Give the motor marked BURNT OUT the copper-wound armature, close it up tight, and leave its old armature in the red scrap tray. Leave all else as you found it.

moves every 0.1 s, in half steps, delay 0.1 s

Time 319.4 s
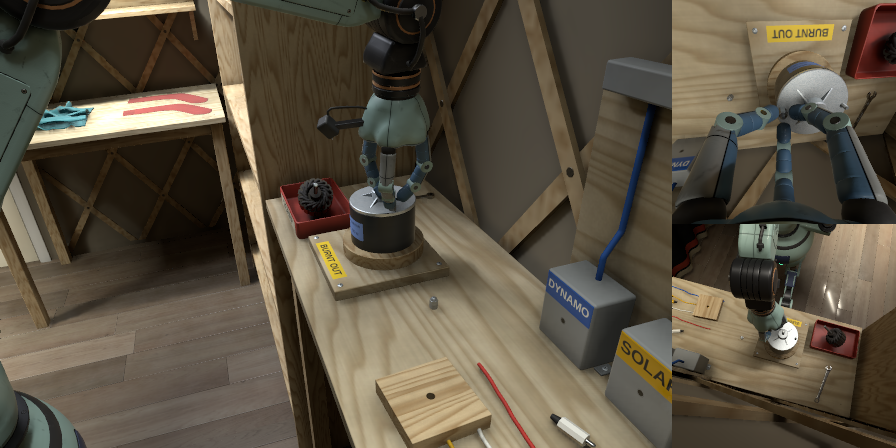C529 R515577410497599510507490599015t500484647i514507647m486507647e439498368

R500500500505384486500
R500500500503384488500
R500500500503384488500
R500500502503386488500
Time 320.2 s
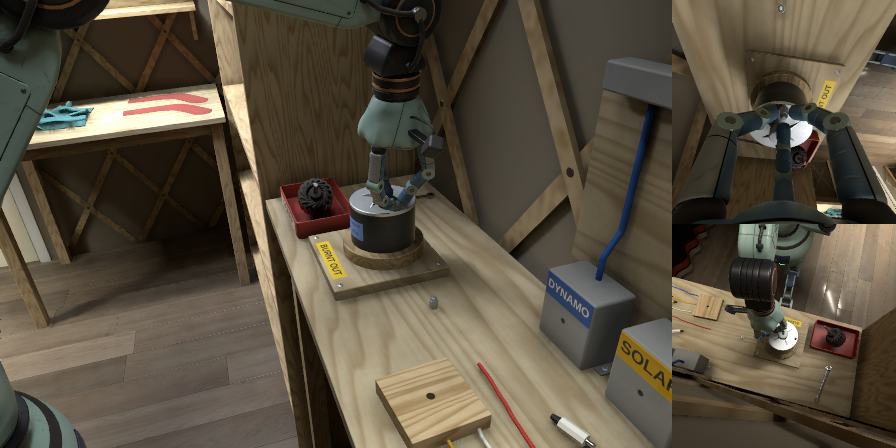C529 R515579410497599510400498492015t500484647i514507647m487507646e439498368

R500512500500476496500
hold
hold
hold
Rt500505500i496498500m504498500
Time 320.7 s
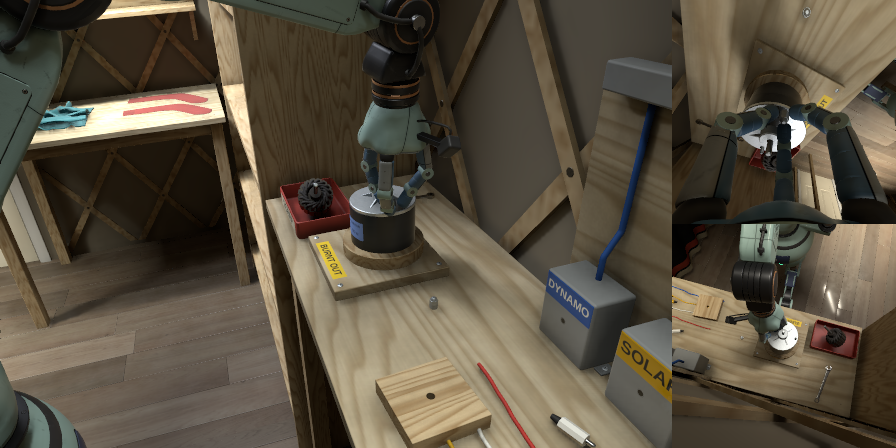C529 R515580410498599510402500481015t500484647i514507647m487508646e439498369

hold
Rt500505500i495498500m504497500
Rt500501500i495498500m504497500
Ri499500500m502498500
Rt500505498i494497497m505497497
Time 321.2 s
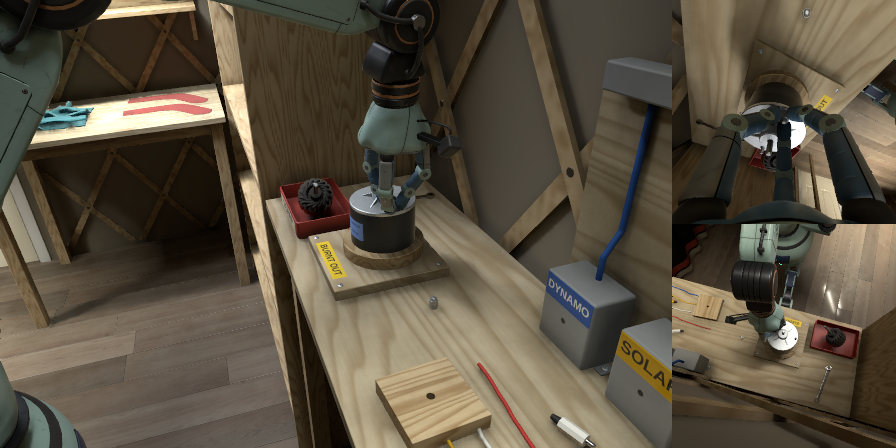C529 R515580410498599510402500481006t500489647i510506647m491505647e439498369

Rt500510495i489494493m510495493
Rt500513494i486492491m514493491
R500500500500508502500t500508496i490494494m509495495
R500500500500548506500
R500500500497592510500
R500500500497612512500t500508496i490494494m509494494
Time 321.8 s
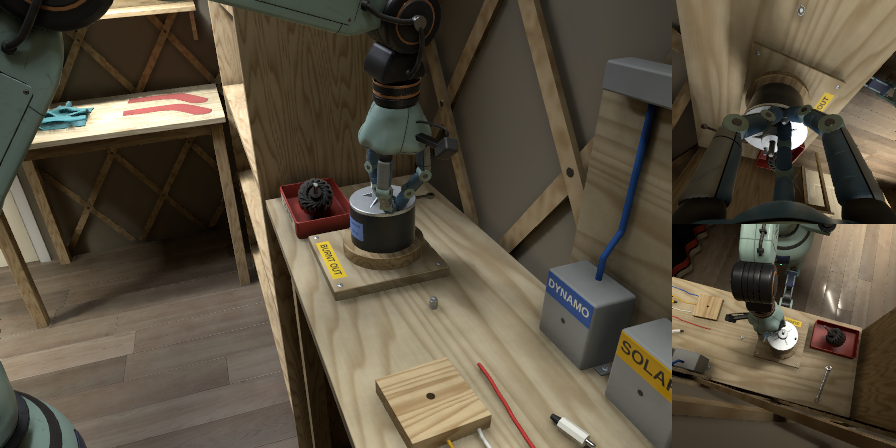C529 R515580410497599510400498496005t500490647i510505647m491506646e439498369

R500500500497614514500t500509495i489493493m511493493
R500500500497616514500t500510495i487492492m512492493
R500500500497616514500t500511494i486492491m512492492
R498498500497616514500
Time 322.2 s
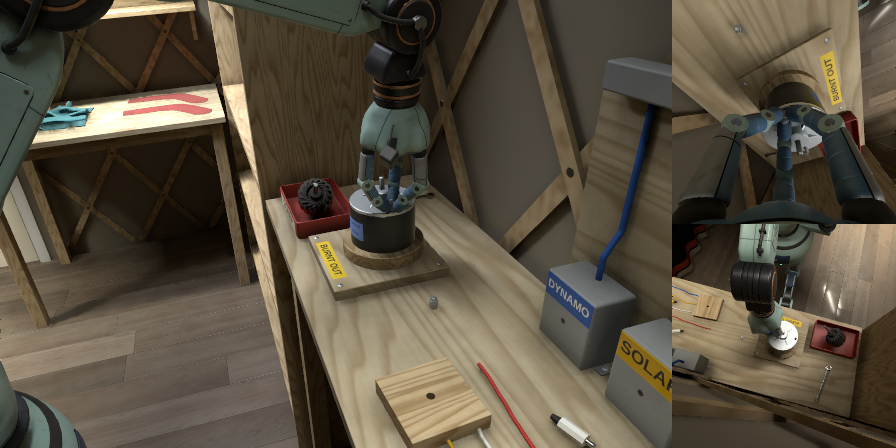C529 R516580410497599510440490580005t500490646i510505647m491506646e439498369

R498498500497616514500
R498498502495616514500
R498498502495616514500
R500500500497614512500
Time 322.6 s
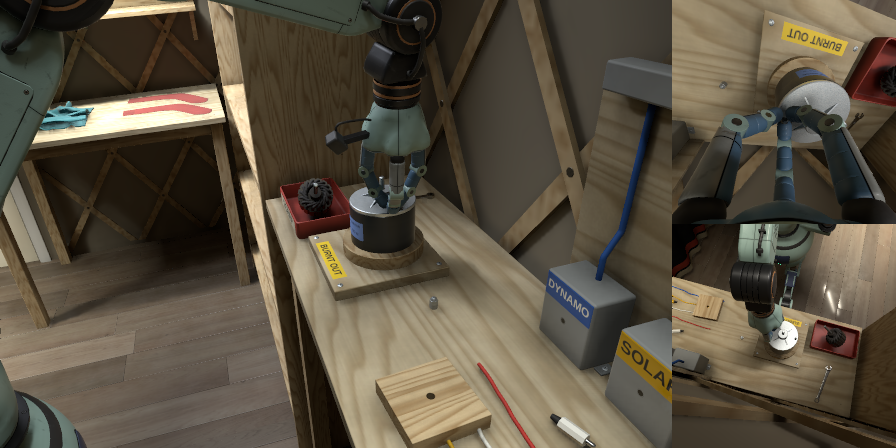C529 R515580410497599510513491599005t500490646i509505647m491506646e439498369

R500498500497618512500
R498498502497616512500
R500498502497616512500
R500498502497616514500
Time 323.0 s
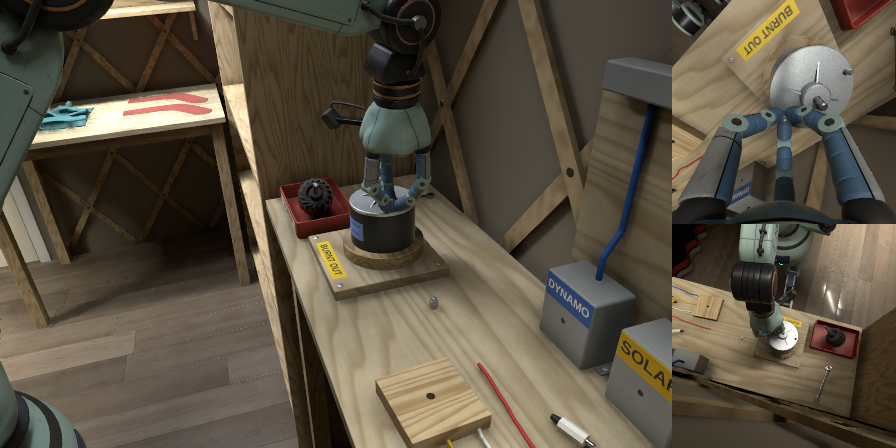C529 R515580410497599510584497554005t500490646i510505647m491505646e439498369

R500498502497616514500
R500498500497616512500
R500498500497616512500
R500498502497614512500
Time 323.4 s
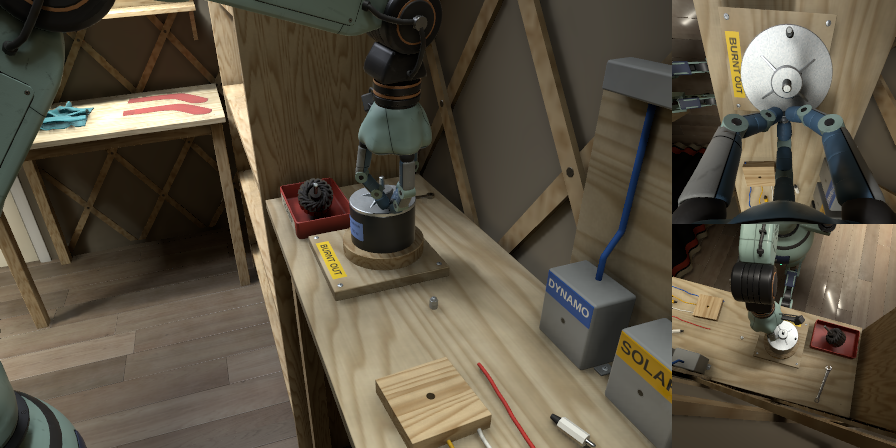C529 R515580410497599510591506460005t500490646i510505647m492505646e439498369

R500498502497608512500
R500498500499568508500
R500498500500524502500
Rt500509496i487495493m508492495
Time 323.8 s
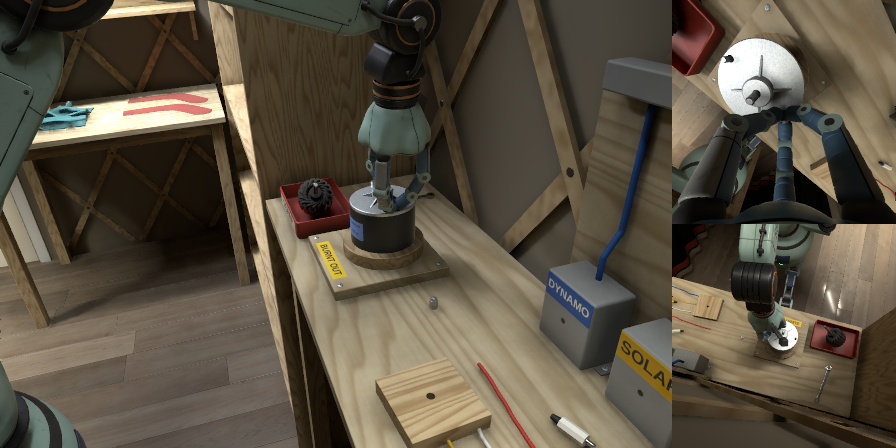C529 R515580410497599510550510414005t500490646i510504646m492506646e439498369

R500498502500500500500t500508496i488496493m507492495
Rt500509496i487495493m508491495
R500498500500502500500t500512493i483493489m512489491
R500498500500512500500t500518489i476489483m519485485
R500498500500522502500m520484484
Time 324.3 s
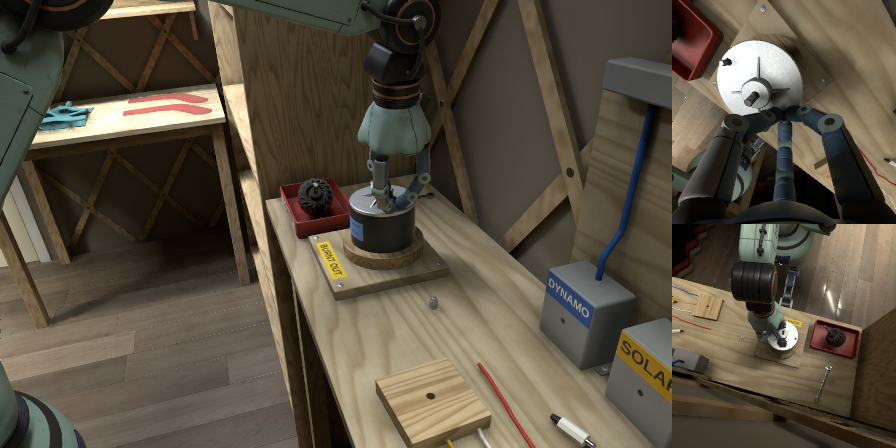C529 R515580410497599510548510413005t500490647i510504646m492506646e439498369

R500498500500528504500t500518489i476489483
R500498500500530504500
R500498500500530504500i475490482m519484485
R500498500500530502500
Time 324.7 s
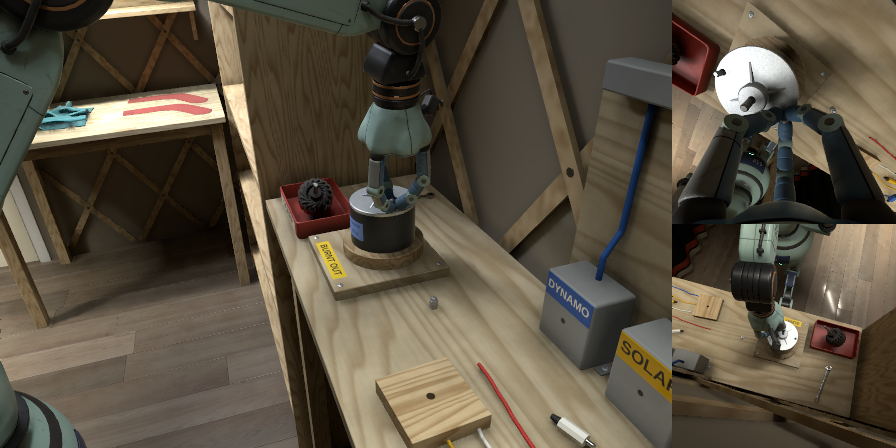C529 R515580410497599510529511405004t500490646i510504646m493506645e439498369

R500498500498530502500
R500498500498528504500m518483485
R500498500500520504500
R500498500500514502500i474492483m517482485
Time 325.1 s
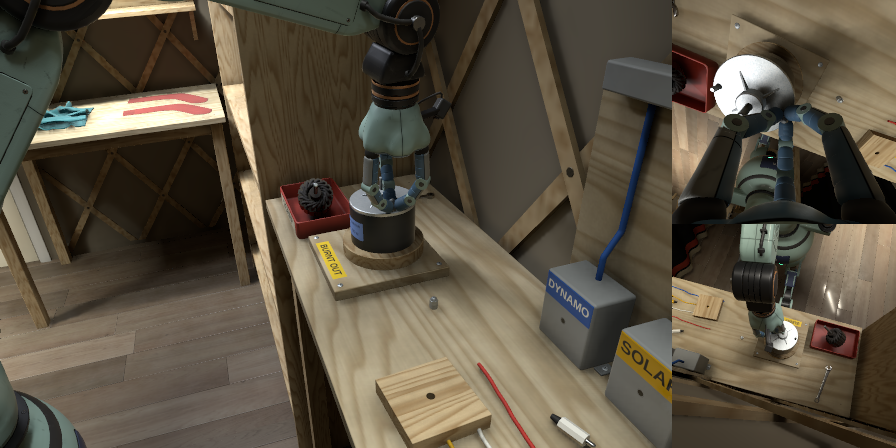C529 R515580410497599510508510401004t500490646i511503646m493507645e439498369

R500498500500510500500
R500498500500510500500
R500498500500510500500
R500498500500510502500t501518489i473492482m516481485
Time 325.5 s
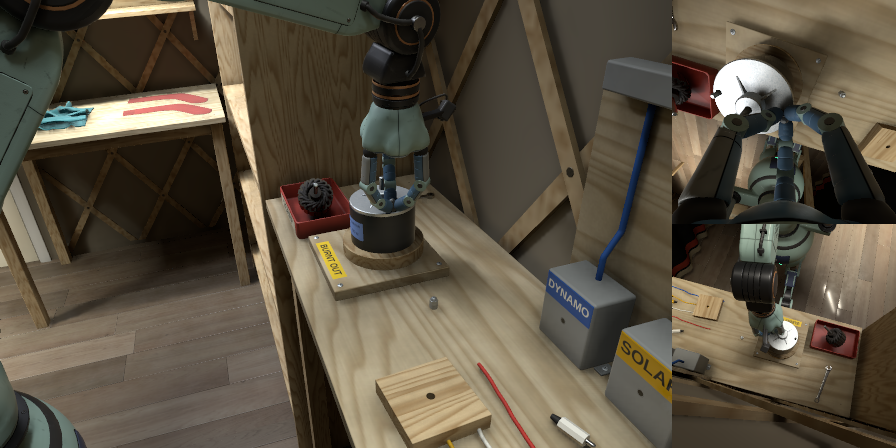C529 R515580410497599510501510401004t500490646i510503646m493506645e439498369

R500498500500510502500t501513493i480494489m512486491
R500498500500510502500t501513493i482494489m512487491
R498498500500510500500m514488490
R498498500500510500500t501514492i482492489m516488489
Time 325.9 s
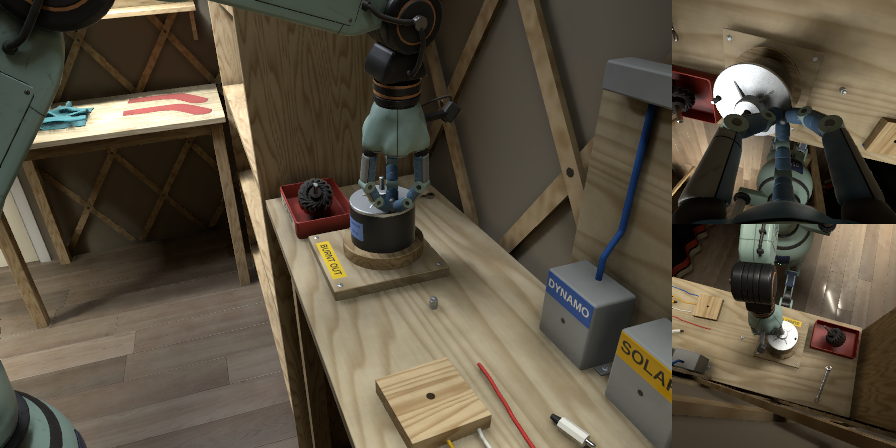C529 R516580410497599510493510401004t500490646i508506646m490504646e439498369

R498498500500510502500t501516491i480490487m518487487
R498498500500510502500t501518489i478489484m520486484
R498498500500518502500i477488483m522486483
R498498500500526502500t501519489
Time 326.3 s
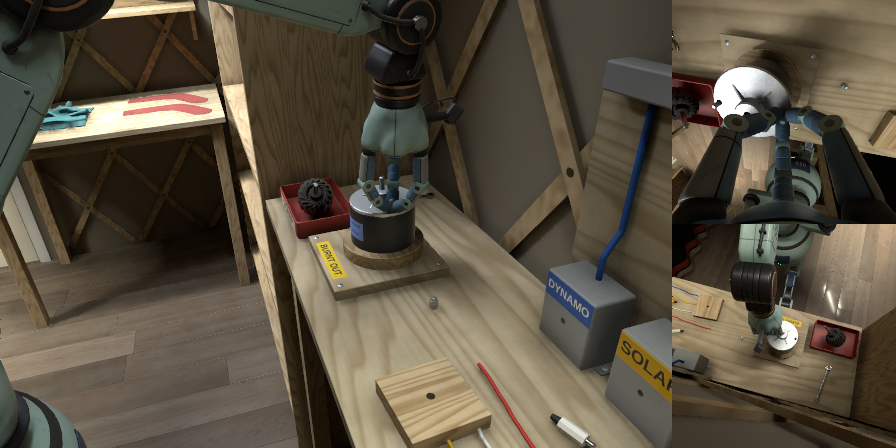C529 R515580410497599510485510402004t500490646i508506646m490504646e439498369

R498498500500528504500m521486484
R498498500500528504500
R498498500498530504500
R498498500498528502500
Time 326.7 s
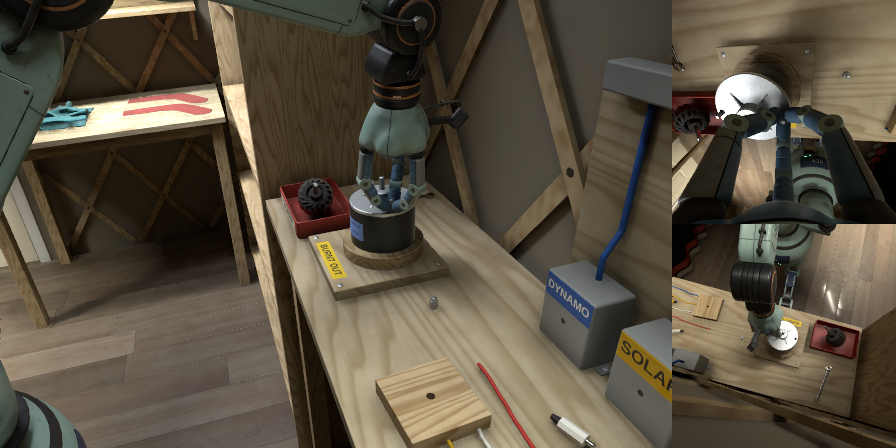C529 R515580410497599510464509407004t500490646i509505646m491504646e439498369

R500498500500522502500
R500498500500514502500
R500498500500510502500
R500498500500510500500
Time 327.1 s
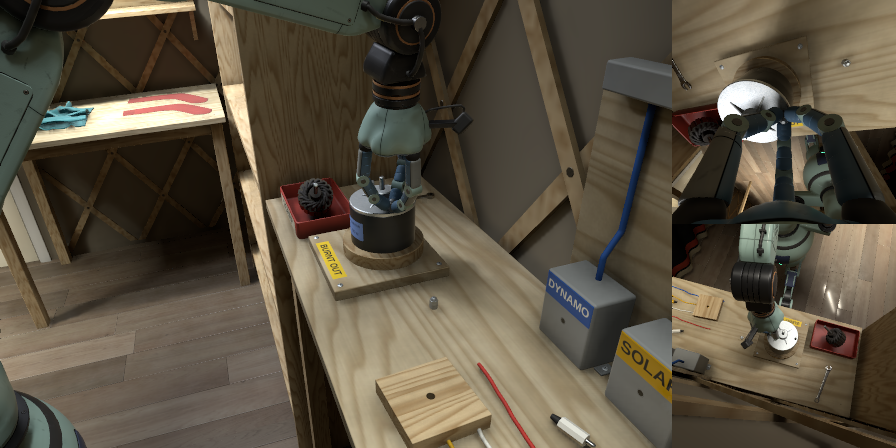C529 R515580410497599510452507413004t500490646i509504646m491505646e439498369

R498498500500510500500
R498498500500510502500
R500498500500510502500
R500498500500510502500
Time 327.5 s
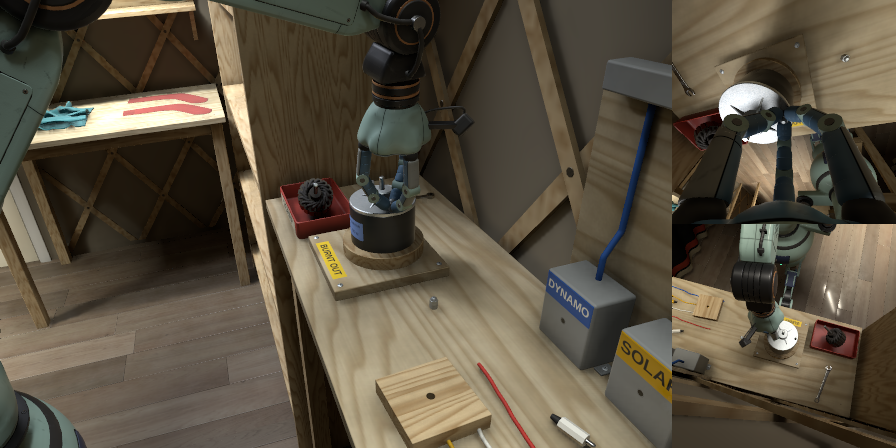C529 R515580410497599510445507417004t500490646i510504646m492505646e439498369

R500498500500510500500i475491483m519484484
R500498500500510500500
R500498500500510502500
R500500500500498500500
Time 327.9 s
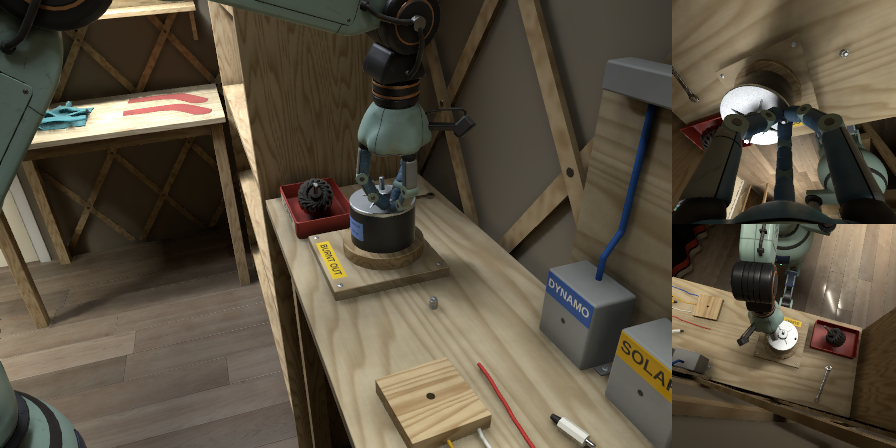C529 R515580410497599510439506421004t500490646i510504646m492506646e439498369

hold
Ri475492483m519483484
hold
hold
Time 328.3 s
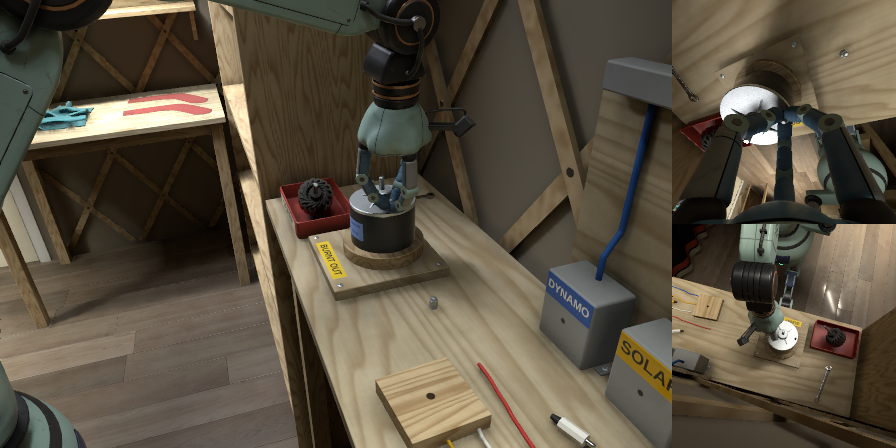C529 R515580410498599510441507419004t500490646i510504646m492506646e439498369

Rt500515492i481493489m515488489
Rt500505498i493498497m505495497
Rt500499500i501500500m499500500
Rt500497500i502501500m497501500
Rt500496499i503502499m497502499
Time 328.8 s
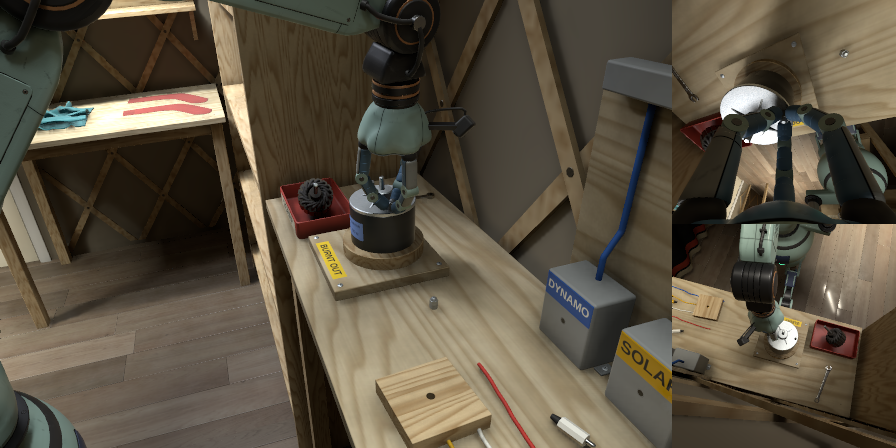C529 R515580410498599510441507420008t500488647i512505647m490507646e439498369

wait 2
Ri500501501m499500501
Ri500501501m499500501
Ri500501501m499500501
Ri500501500
Rm499500500
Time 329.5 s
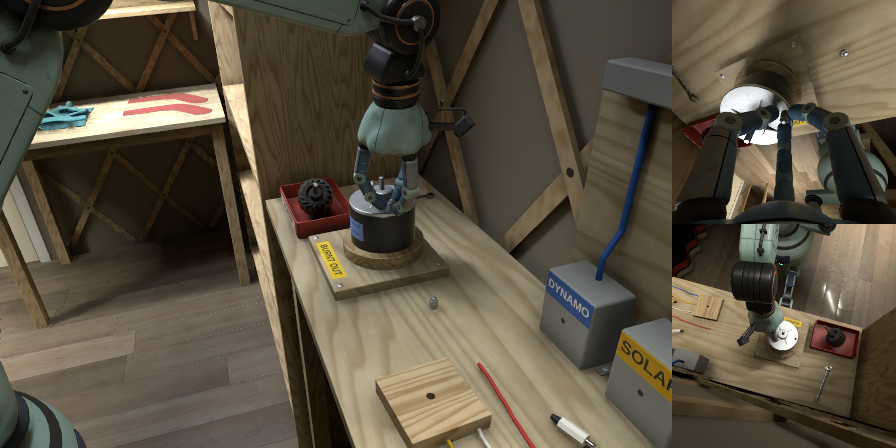C529 R515580410497599510441507420014t500485646i513507646m487508646e439498369

hold
R500496500t500495500i504503500m495502500
R500482500m496502500
R500468500500498500500
R500468500500486498500
R500476498500468496500
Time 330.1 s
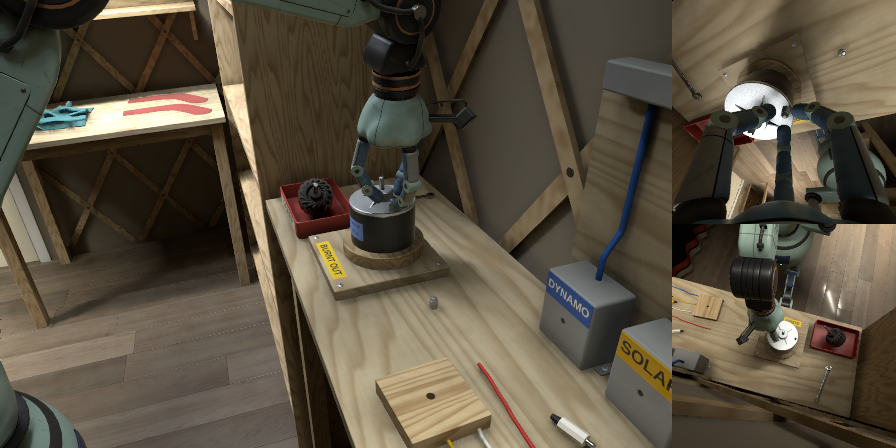C529 R515576410497599510442507419023t500480646i517510646m483510646e438497368

R505482490500444494500
R509490481501424492500
R514496473499412490500
R516498469499404490500
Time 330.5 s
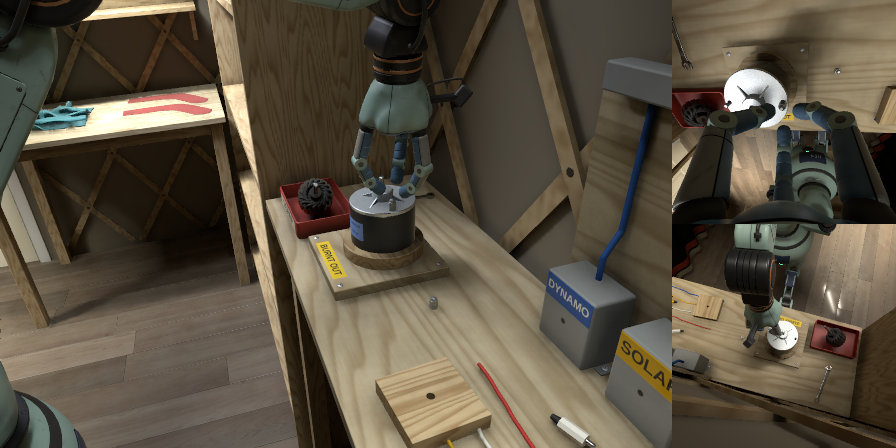C529 R517572407498600509485509401024t500480646i517510647m483510646e438497367

R516500467501402492500
R516504469501400492500
R514510471499400490500
R512514473499400490500
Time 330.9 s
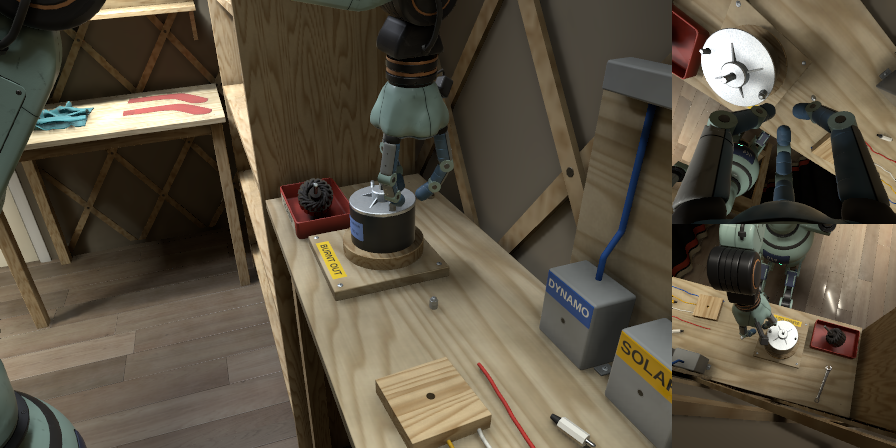C529 R520573400498600507557507418024t500480646i517510647m483510646e440498366

R512518477499402492500
R511522479498400494500
R509526481498400494500
R509528483498400494500
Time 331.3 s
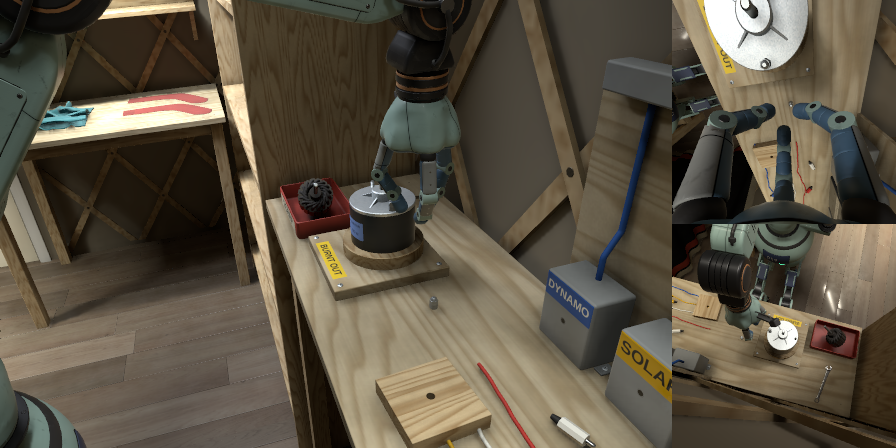C529 R522577395499600505597503478024t500480646i517510647m483510646e442499365

R509530485498398494500
R507534484498398494500
R507534484498400496500
R507536486498400496500
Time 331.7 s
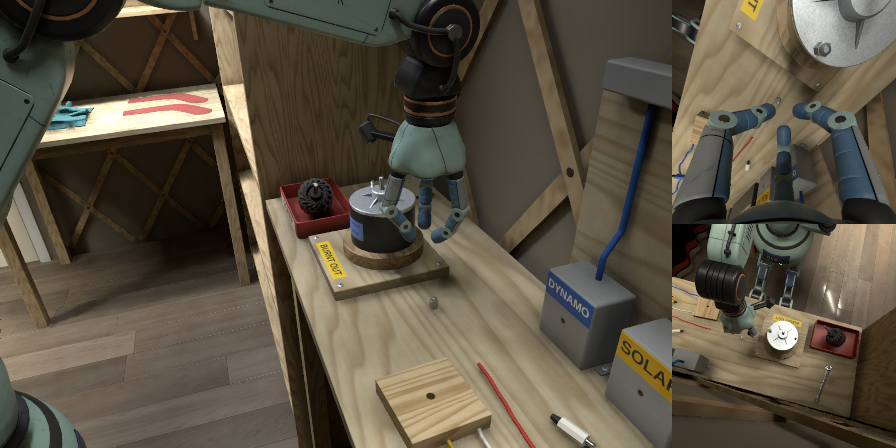C529 R524584391499600503586499551024t500480646i517510647m483510646e444500365

R507536486498400496500
R507536486498400496500
R507534488498408496500
R505534488498420498500
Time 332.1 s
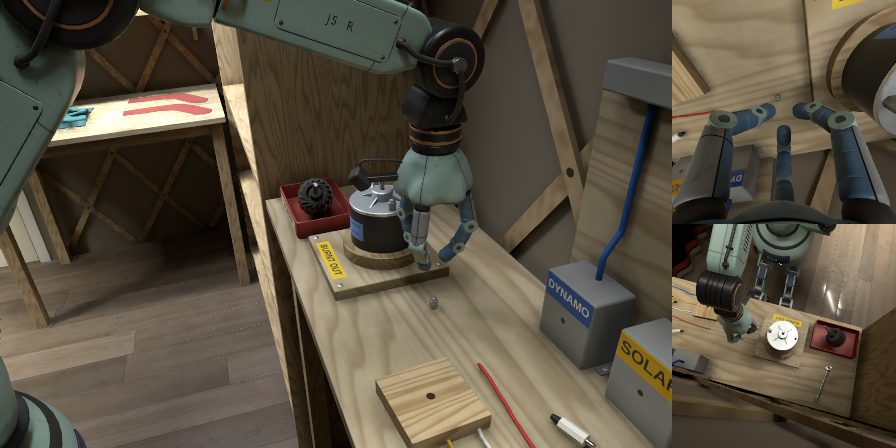C529 R526592388499600502529499596024t500480646i517510647m483510646e446502365

R505530492498442498500
R502526494498464498500
R500516498498482500500
R500504500500494500500
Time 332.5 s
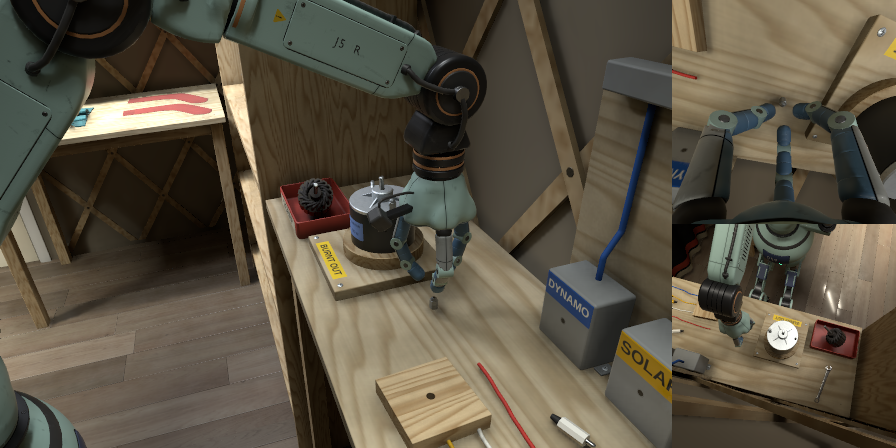C529 R526598386500600500491500600024t500480646i517510647m483510646e448504365

hold
hold
R500514500
R500526500
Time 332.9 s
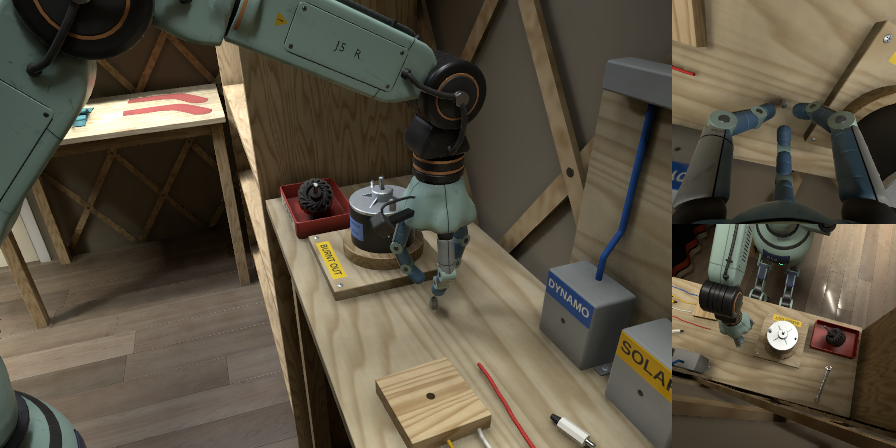C529 R526598386500600500489500599024t500480646i517510647m483510646e448504365

R500532500
R502530500
R502526500
R500522500
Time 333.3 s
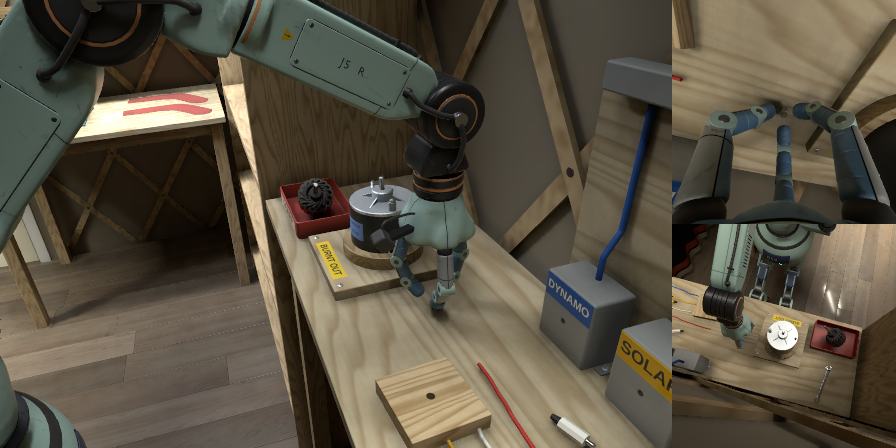C529 R527605386500600500490500599024t500480646i517510647m483510646e450506365

R498512500
hold
hold
hold
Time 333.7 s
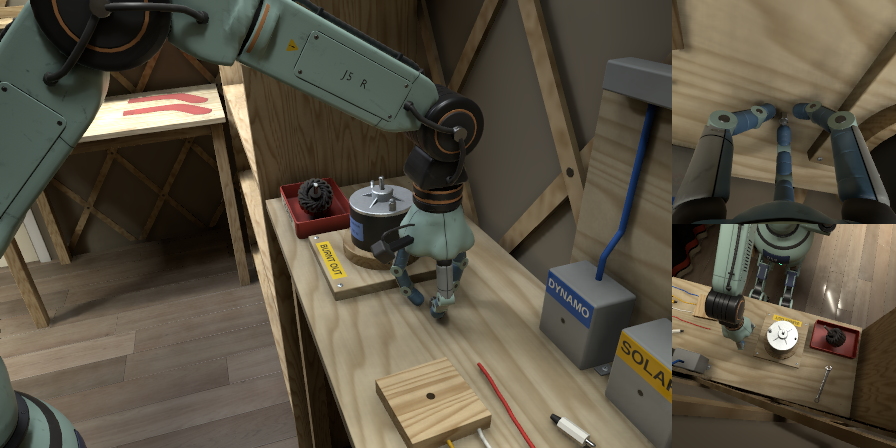C529 R526607386500600500490500599024t500480646i517510647m483510646e451506366

hold
Rt500504500i496497500m504498500
hold
Ri496497500m504498500
Rt500504501i495498500m504498500
Ri495498500m504498500
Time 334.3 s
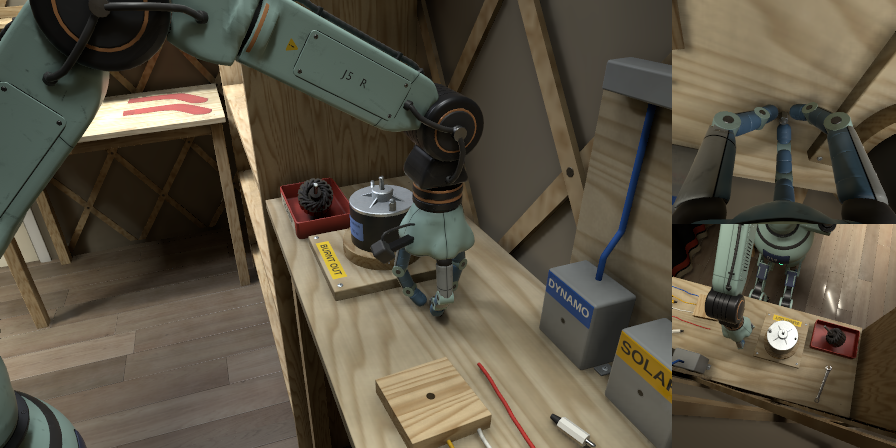C529 R526607386500600500490500599015t500484646i514507647m487508647e451506366

Rt500504500i495498500m504497500
Rt500506500i495497500m504497500
Ri495497500m505497500
Rt500504498i495497497m505497497
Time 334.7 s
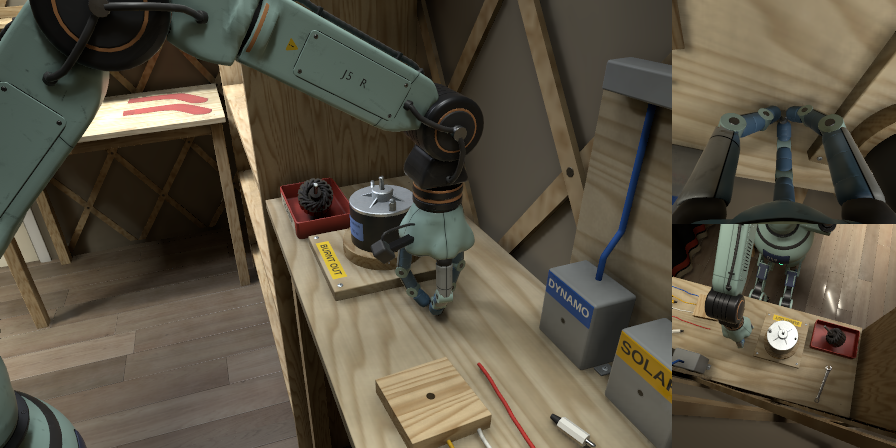C529 R526607386500600500490500599007t500488647i509506648m490506647e451506366

Rt500507495i490494493m510494493
Rt500510493i485491489m514492489
Ri486492491m513493491
hold
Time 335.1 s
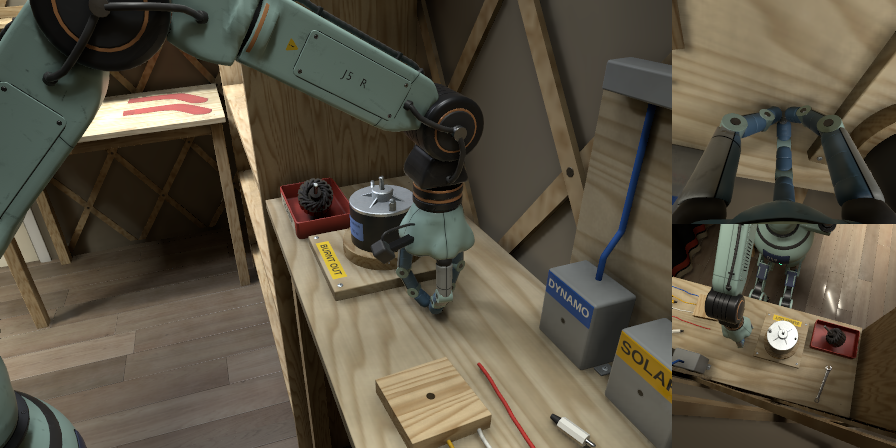C529 R526607386500600500490500599005t500489646i508505646m491505646e451506366

Rm512493493
hold
hold
R500482502498498500500
